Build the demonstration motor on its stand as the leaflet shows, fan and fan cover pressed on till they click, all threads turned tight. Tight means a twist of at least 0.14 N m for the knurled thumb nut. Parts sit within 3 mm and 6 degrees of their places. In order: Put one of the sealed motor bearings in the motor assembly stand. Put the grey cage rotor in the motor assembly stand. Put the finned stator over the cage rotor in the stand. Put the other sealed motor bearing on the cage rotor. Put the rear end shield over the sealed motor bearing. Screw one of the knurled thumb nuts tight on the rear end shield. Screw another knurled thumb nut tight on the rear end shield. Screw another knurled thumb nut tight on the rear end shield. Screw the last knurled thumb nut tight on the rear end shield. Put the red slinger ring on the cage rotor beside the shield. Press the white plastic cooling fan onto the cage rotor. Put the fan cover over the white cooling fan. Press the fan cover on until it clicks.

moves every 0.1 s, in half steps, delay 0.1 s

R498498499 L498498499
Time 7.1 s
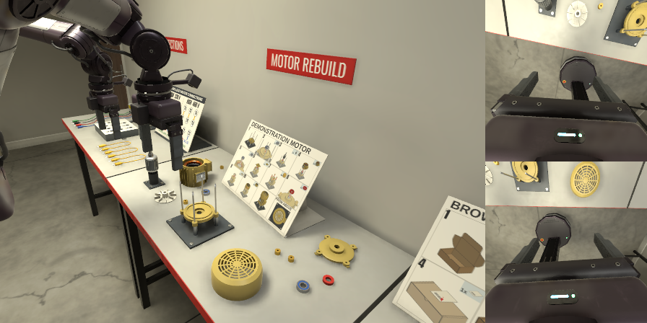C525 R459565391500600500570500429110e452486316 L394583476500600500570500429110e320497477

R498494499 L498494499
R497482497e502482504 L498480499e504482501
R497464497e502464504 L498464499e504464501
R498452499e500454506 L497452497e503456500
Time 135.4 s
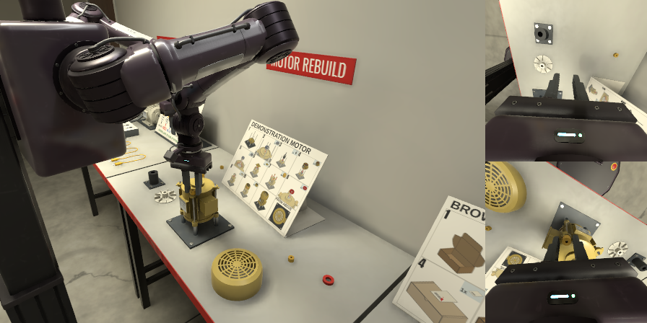C525 R465615439500600500403500524026e512502402 L438599524500600500578500563026e370499522

R500500497500384500500
R500498497500384500500
R500498497500386500500e500498500
R500498497500386500500
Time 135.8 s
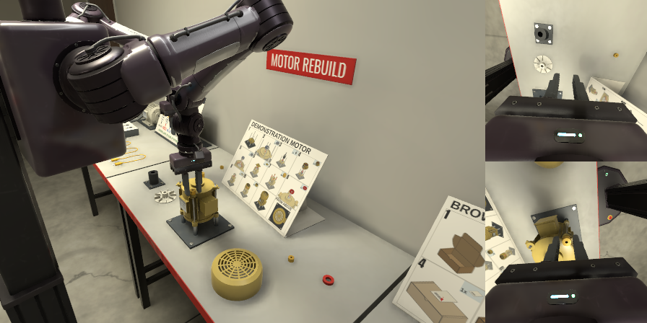C525 R465615440500600500427500432026e509497405 L438599524500600500578500563026e370499522

R500500497500384500500e500502500
R500500497500384500500
R500500497500384500500
R500498497500386500500
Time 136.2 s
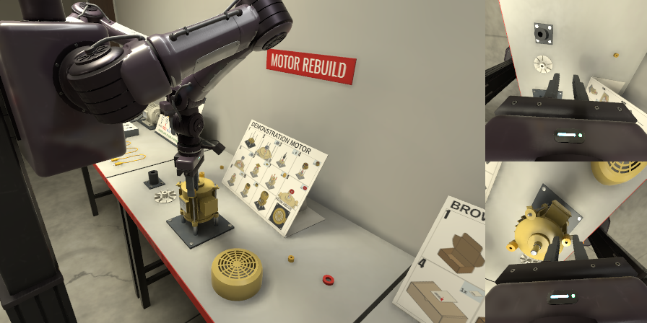C525 R465616439500600500496500400026e509496405 L438599524500600500578500563026e370499522

R498498496500394500500
R498498496500434500500
R498498499500478500500
R500500497500496500500
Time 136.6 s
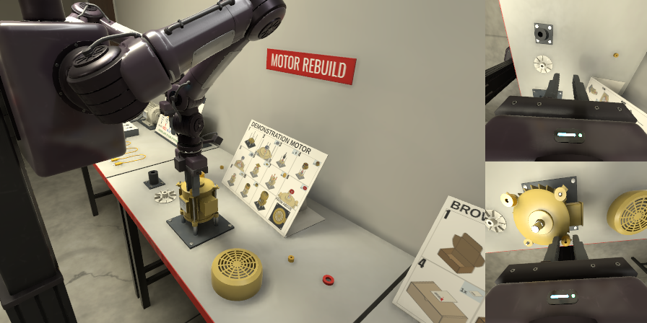C525 R465615439500600500563500422026e506492406 L438599524500600500578500563026e370499522

hold
hold
R500498497500502500474
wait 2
R500500497
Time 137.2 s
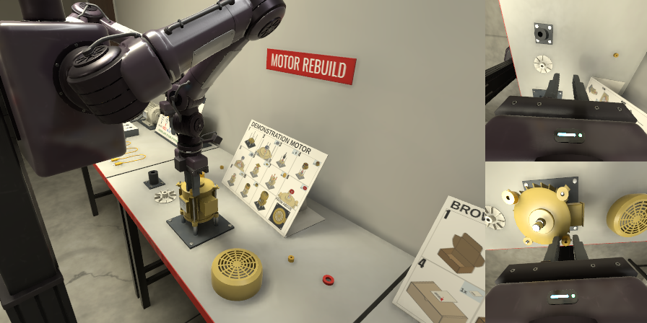C525 R465615439500600500564500423026e505492407 L438599524500600500578500563026e370499522

hold
hold
R500500497500508500500
R500500497500548500500
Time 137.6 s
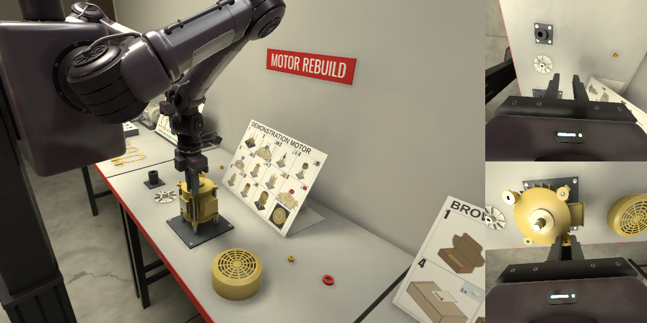C525 R465615439500600500564500423017e505492407 L438599524500600500578500563026e370499522

R500500497500592500500
R500500497500612500500
R500500497500614500500
R500500497500616500500
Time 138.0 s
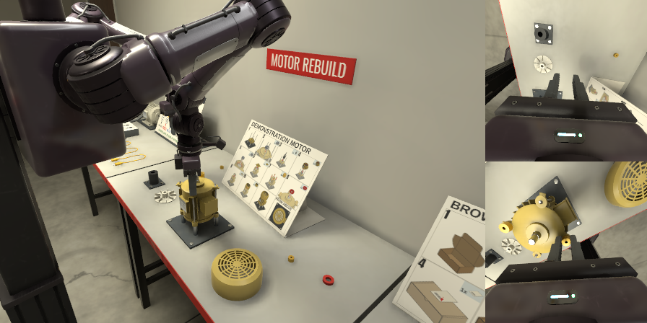C525 R465615439500600500510500401017e509496405 L438599524500600500578500563026e370499522

R500500497500616500500e512524492
R500500497500616500500
R501500498500616500500
R501500498500614500500
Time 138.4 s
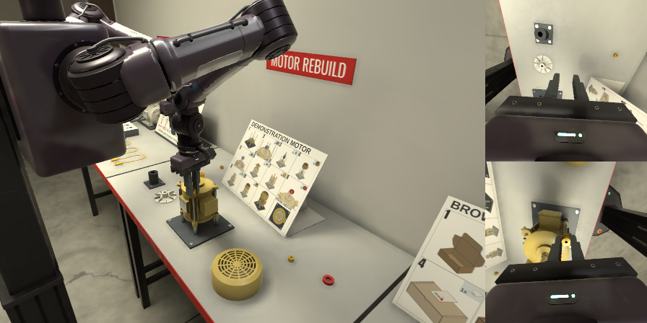C525 R465615439500600500429500429017e512502402 L438599524500600500578500563026e370499522

R501500498501614498500
R501500498501616498500e508522494
R501500498503616500500
R501500498501616498500
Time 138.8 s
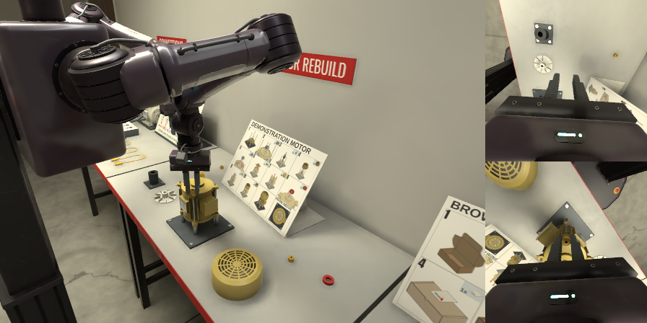C525 R465615439500600500400500509017e515508400 L438599524500600500578500563026e370499522

R501500498500616500500e507522492
R501500498500616500500
R501500498501614498500
R501500498501614498500e504520495
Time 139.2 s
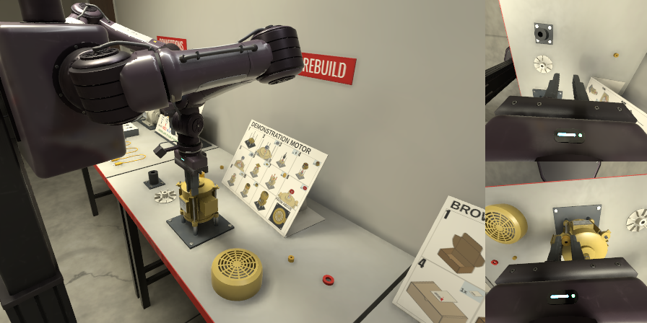C525 R465615439500600500445500583017e516513398 L438599524500600500578500563026e370500522

R503500497500616500500
R503500497500616500500
R503500497501614498500e503512497
R503500497501614498500e499488504
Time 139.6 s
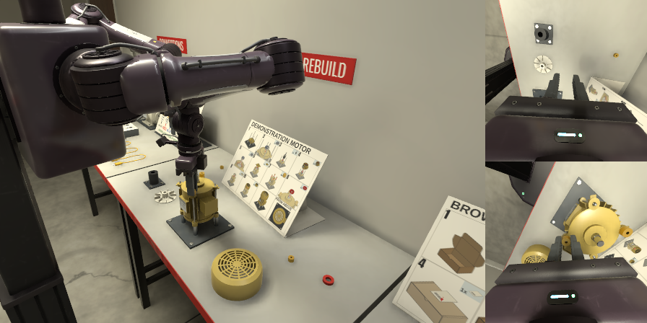C525 R465615439500600500530500596017e518518397 L438599524500600500578500563026e370500521

R503502497500616500500
R503502497500616500500e502516494
R503502497500616500500e499496502
R503502497500614500500e497494503
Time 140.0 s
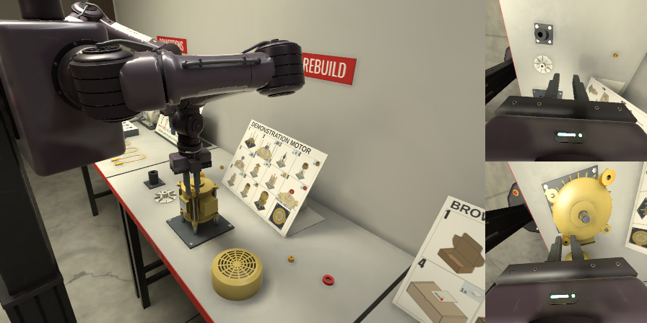C525 R465615439500600500593500538017e518519396 L438600524500600500578500563026e370500522

R503502497500606500510
R501502496500566500500
R501502496500524500500
hold
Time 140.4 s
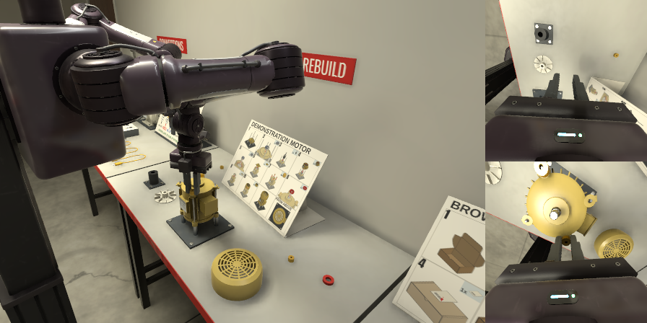C525 R465615439500600500594500467017e518520396 L438599524500600500578500563026e370500521

R498498499500490500500
R497498497501450498500e499486504
R497498497501406498500
R497498497500388500500e495476509
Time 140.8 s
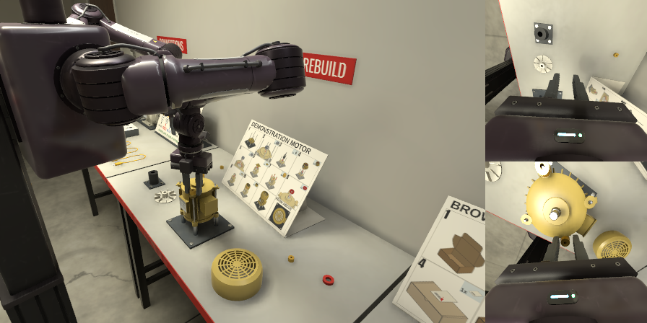C525 R466616439500600500598500481027e518519397 L438599524500600500578500563026e370500521

R500500497500386500500
R501500498500384500500
R500500497500384500500e492476509
R500498497500384500500
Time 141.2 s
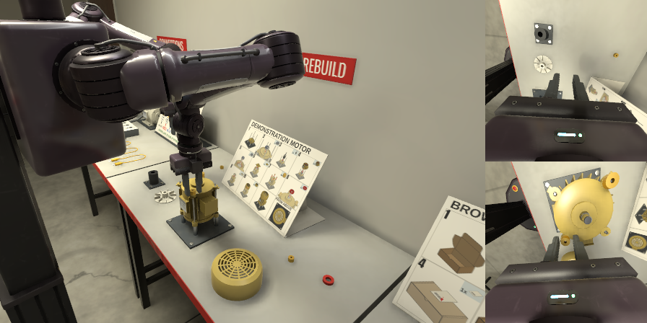C525 R465616439500600500578500563027e517514398 L438599524500600500578500563026e370499522

R497498497500384500500
R497498497500384500500e492476509
R500498497500386500500
R500498497500386500500
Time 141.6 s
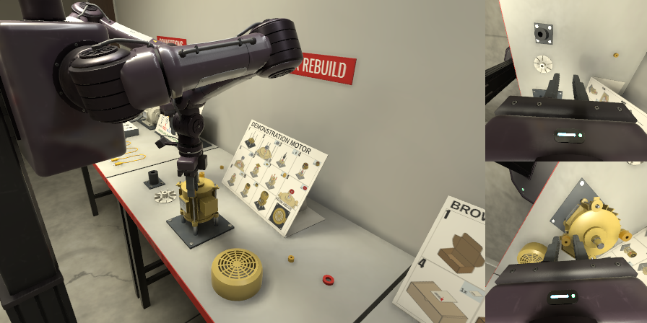C525 R465616439500600500500500600027e515508400 L438599524500600500578500563026e370499522

R500500497500384500500e489474509
R500500497500384500500
R498498499500384500500
R498498499502386501500e486474509
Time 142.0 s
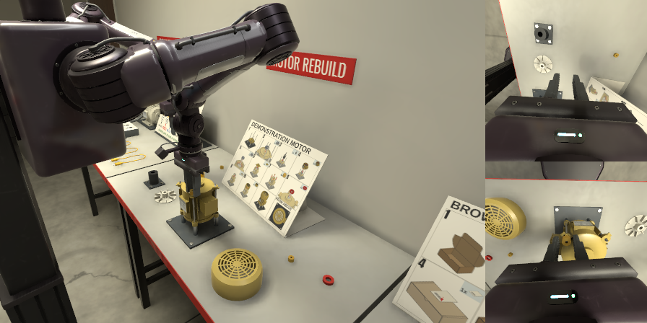C525 R465616439500600499423500563027e512503402 L438599524500600500578500563026e370499522

R500498497502386501500
R500498497500384500500
R500500497501384498500e497496503
R500500497500386500500
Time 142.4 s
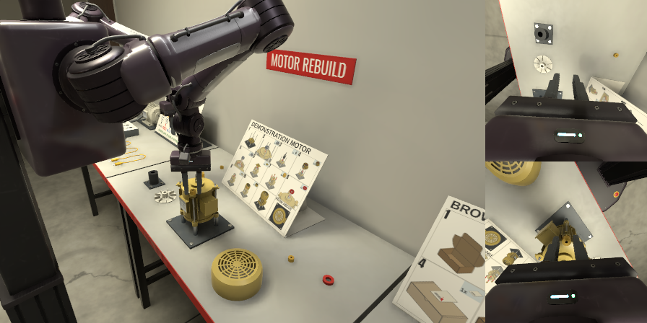C525 R465616439500600499402500480027e509497405 L438599524500600500578500563026e370499522

R500500497500386500500e503504497
R501498498500384500500
R500498497500384500500e496494502
R500498497500384500500e504504498
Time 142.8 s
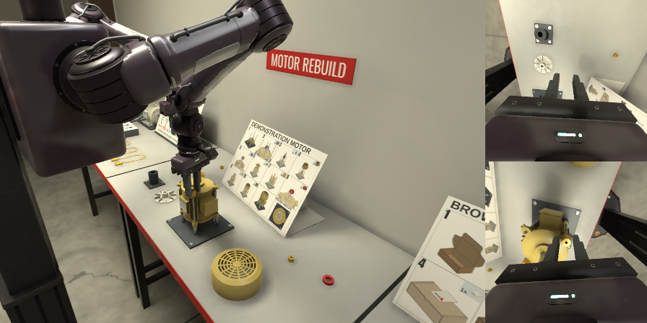C525 R465616439500600500453500412027e509497405 L438599524500600500578500563026e370499522

R498500496500384500500
R500500497500386500500
R500500497500394500500
R498498499500434500500
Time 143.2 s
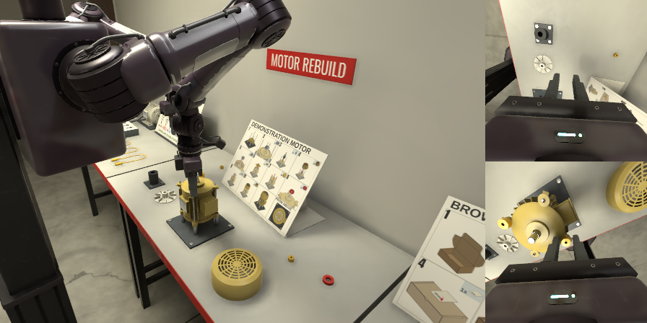C525 R465616439500600500539500408027e508495406 L438599524500600500578500563026e370499522

R500498497500478500500
hold
R500500497500500500500
R500500497500500500473
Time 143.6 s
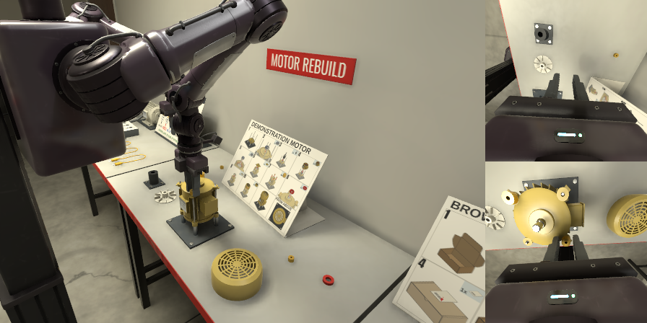C525 R465616439500600500564500423027e507493406 L438599524500600500578500563026e370499522

hold
hold
hold
hold
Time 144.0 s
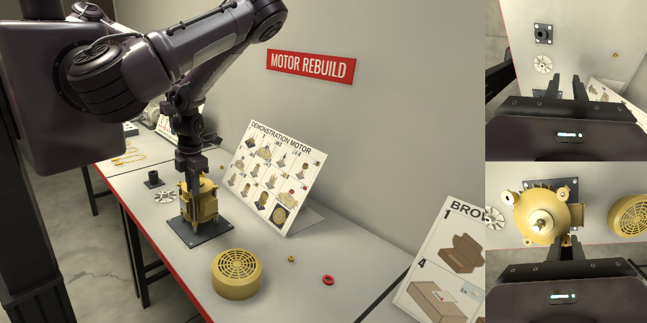C525 R465616440500600500564500423017e507494406 L438599524500600500578500563026e370499522

hold
R498498496500508500500
R498498496500550500500
R498498496500594500500
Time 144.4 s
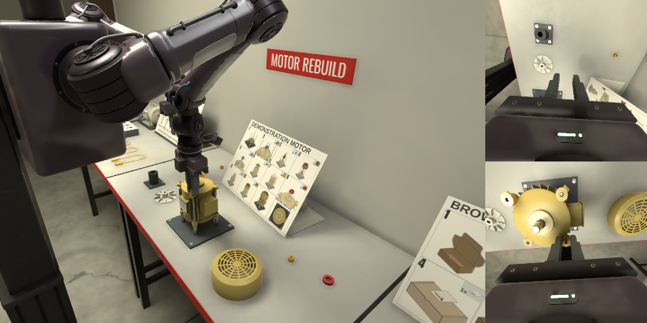C525 R465616440500600500558500419017e507494406 L438599524500600500578500563026e370499522

R500498497500612500500e514522491
R500498497500614500500
R500498497500616500500
R498498499500616500500
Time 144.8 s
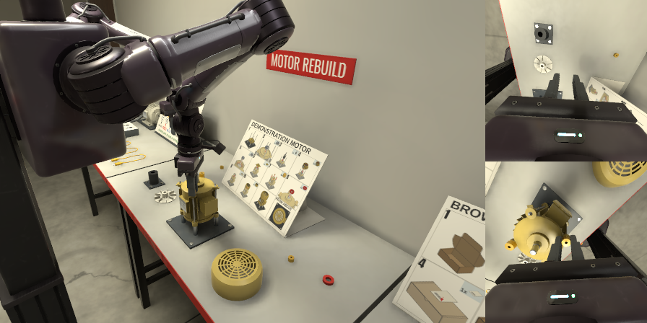C525 R465616439500600500477500403017e510499404 L438599524500600500578500563026e370499522

R498498499500614500500
R498498499502614501500e512524489
R500498500502616501500
R500498500500616500500
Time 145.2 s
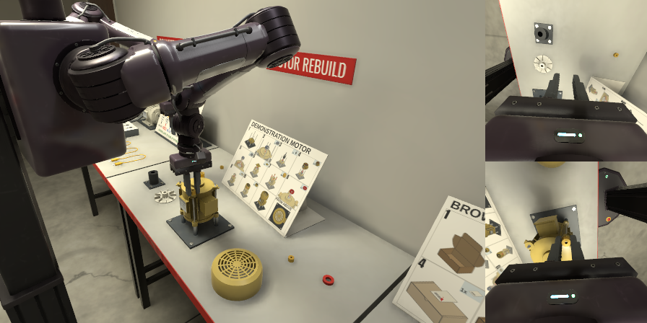C525 R465616439500600500410500456017e513505402 L438599524500600500578500563026e370499522

R500498500500616500500
R500500500501616498500e508520494
R503500500501614498500
R503500500501614498500
